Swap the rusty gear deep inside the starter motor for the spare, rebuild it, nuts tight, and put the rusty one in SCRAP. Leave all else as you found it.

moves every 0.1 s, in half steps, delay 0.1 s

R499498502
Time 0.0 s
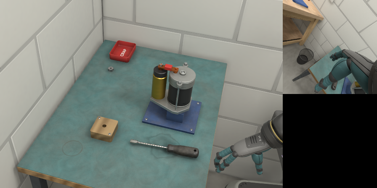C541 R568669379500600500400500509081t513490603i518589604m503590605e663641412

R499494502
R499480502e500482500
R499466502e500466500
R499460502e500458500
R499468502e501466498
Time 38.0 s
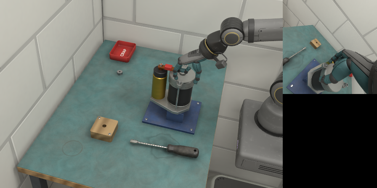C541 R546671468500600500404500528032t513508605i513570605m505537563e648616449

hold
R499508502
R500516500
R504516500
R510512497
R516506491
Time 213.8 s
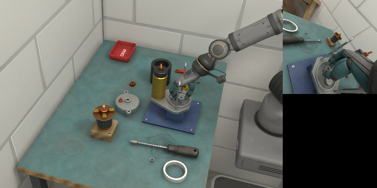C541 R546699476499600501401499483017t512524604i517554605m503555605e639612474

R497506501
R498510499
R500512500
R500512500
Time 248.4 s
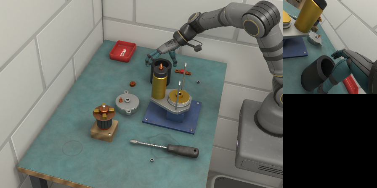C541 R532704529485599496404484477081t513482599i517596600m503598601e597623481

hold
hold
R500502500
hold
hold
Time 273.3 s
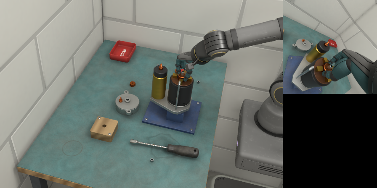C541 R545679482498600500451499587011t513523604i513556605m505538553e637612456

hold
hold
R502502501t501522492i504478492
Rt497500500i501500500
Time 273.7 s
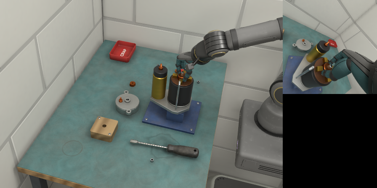C541 R545679482499600500451499587011t517523604i512556605m505538553e637612456

Rt496499500i500501500
Rt496498500i500502500
R499502502t498498500i500501500
Rt499498500i501502500
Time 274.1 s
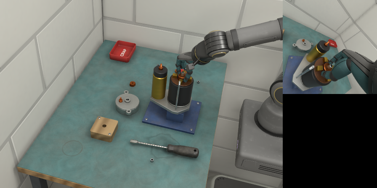C541 R546679481498600500451499587015t515521604i512559605m505538553e637612456

Rt498490500i500508500m500499504
Rt498489500i500511500m500500505
Rt498488500i500511500m500500505
Rt498492500i500506500m500500505
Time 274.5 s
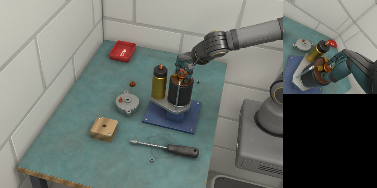C541 R546679482498600500451499587023t514515604i513565605m505537556e637612456

Ri500500499m500499504
Rt500501500i500498500m500499504
Rt501517498i501486499m500500501
Rt503533492i503472494m500500498
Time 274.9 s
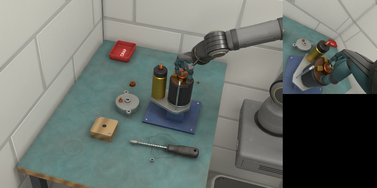C541 R546679482498600500451499587031t512509604i513569605m505537561e637612456

R499492502t505544483i505461485
R499474502t503531488i503472489m500500497
R499454502t502523492i502478492m500500497
R499440502500500500500t501515496i501486496
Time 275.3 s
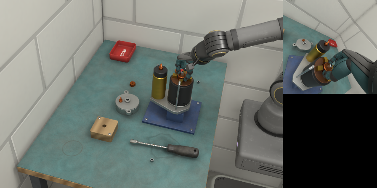C541 R546679481499600500451499587010t513524603i514558604m505537559e638613456

R499444502t501507498i499494498m500500497
R499456502t501500500i500502500
R499474502t500497501i499505501m500500498
R499496502t499487502i499509502m500499506
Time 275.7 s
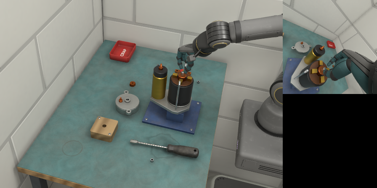C541 R546670481498600500451499587004t513529603i514554603m505537556e639613455

Rt499487501i499508501
hold
Ri500503500m500501503
hold
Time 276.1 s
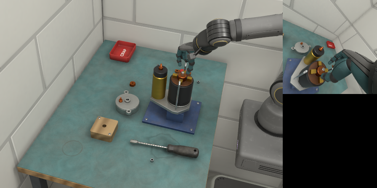C541 R546670481499600500451499587022t512515604i512565605m505536561e639613455

hold
R499502504
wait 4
Rt500497501i500504501
Rt500490501i500511501
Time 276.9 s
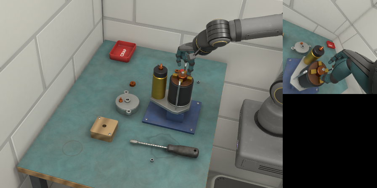C541 R546670482499600500451499587025t512513604i513566605m505537562e639613455

Rt500483500i500518500
Rt500480498i500519498
Rt501485498
hold
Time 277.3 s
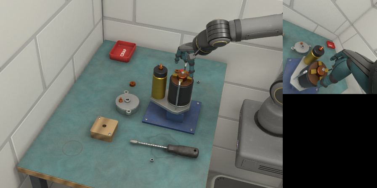C541 R546670482499600500451499587053t512495605i512585605m505537562e639613455

hold
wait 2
R486486503500502500500t500502501i500497501
R468476505500506500500t500507501i500492499
R436478512500512500500t500510498i500488494
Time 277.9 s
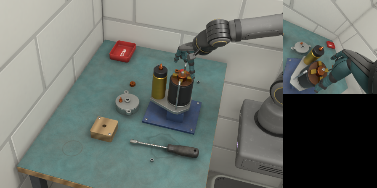C541 R545670482499600500451499587059t513490603i513587604m505537562e639613455

R406490516498518499500t500512493i500488489
R383510520498522499500t500509493i500490487
R374530523500524500500t500505495i500497494
R379556521500522500500t495498492i500497496
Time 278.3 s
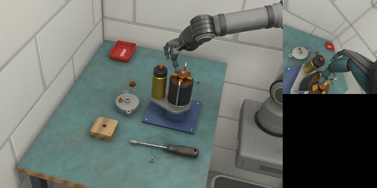C541 R533667483500600500458500591034t518507603i513571595m505537562e625612465

R388578520500520500500
R404600515500518500500t499499487
R419616512502516501500t499501493
R431626513502514501500t500503495
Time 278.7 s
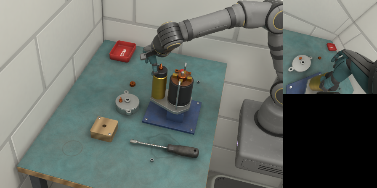C541 R515677487500600499469501595033t513507596i513568592m505537562e602619478

R436630510502512501500t500504501i501496499m500500499
R441628510500510500500t500500499i500501500m499500500
R446622507500510500500t500501499i500501500m499500500
R459604506m500500501e443566504
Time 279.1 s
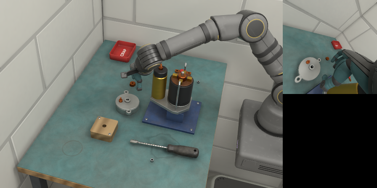C541 R505697488501600500476500597029t513510593i513566591m505537562e588630480

R474582505e462550505
R488552504
hold
hold
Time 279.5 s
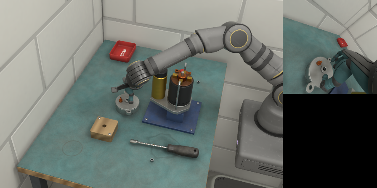C541 R499711489501600500479500598029t513510591i513568591m505537563e580639481

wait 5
R502498501
hold
hold
R500498500
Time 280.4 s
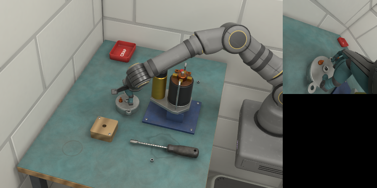C541 R499712489500600500479500598029t513510591i513568591m505537563e580639481

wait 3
R501508503500506500500t500503500i500497500
R501518503500512500500t501506499i501495500
R501526503500516500500
R500526504500516500500i501495500
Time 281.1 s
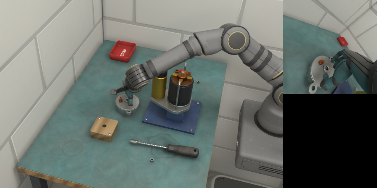C541 R499714489500600500483500598024t513514591i513565591m505537563e579640480

R501518503499512502500t500502500i500495500
R501510503i500495500
Rt499496500i500495500
Ri501495500
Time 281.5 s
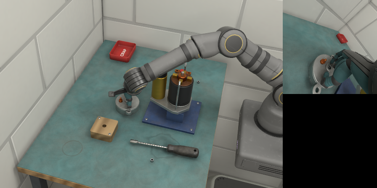C541 R499716489500600500489500599019t513517590i514560591m505537563e577643480

hold
Ri500496501
Ri500496501
Rt500498501i500496501
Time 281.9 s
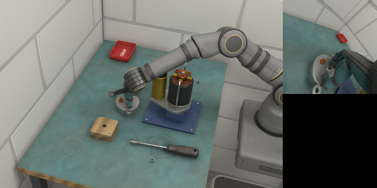C541 R500716490500600500489500599020t513513590i515555591m505537563e577643480

Ri500495500
Rt500499500i500499500
Rt500508498i501493496m500500498
Rt502517496i503487492m500500497
Rt502522494i504482488
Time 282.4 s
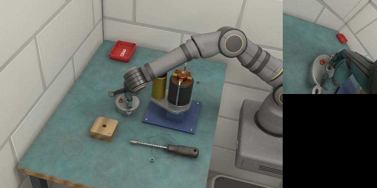C541 R500716490500600500489500599015t513515590i515550590m505537562e577643480

Ri502486491m500500497
Rt502520493i502481489m500500497
Rt503520492i503480488
Rt503519490i503479486m500500497
